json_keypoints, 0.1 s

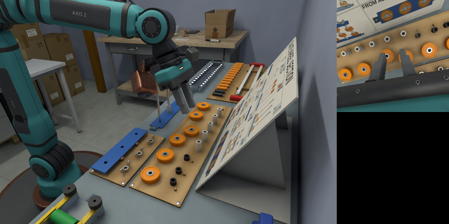R 673 85 114, 37 -5 -93, -13 -99 0, 29. Camera 869 -404 397, -41 77 -49, 90 43 -6
{"arm": {"points": [628.0, 90.7, 225.1, 675.7, 109.6, 113.9, 669.5, 61.0, 113.8]}}

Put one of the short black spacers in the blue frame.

{"arm": {"points": [645.2, 29.8, 191.8, 693.6, 47.0, 80.6, 685.7, -1.4, 80.5]}}
